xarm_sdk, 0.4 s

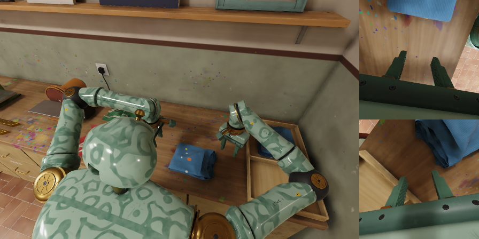R 474 -264 132, -8 0 -100, 43 90 -4, 49. L 435 61 135, 10 -1 -99, -99 10 -10, 50. Base. Camera -14 -197 738, 69 23 -68, 30 -95 -1
right.set_servo_cartesian([474.3, -264.3, 131.5, -177.8, -4.3, 154.1])
right.set_gripper_position(379)
left.set_servo_cartesian([435.2, 60.7, 135.2, -174.1, -0.3, -95.6])
left.set_gripper_position(383)
base.move(0.0, 0.0, 0.0)

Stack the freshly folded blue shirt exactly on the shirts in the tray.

right.set_servo_cartesian([476.9, -264.3, 130.1, -177.8, -4.3, 155.6])
left.set_servo_cartesian([427.5, 70.0, 134.1, -174.6, -0.2, -89.6])
base.move(0.0, 0.1, 0.0)
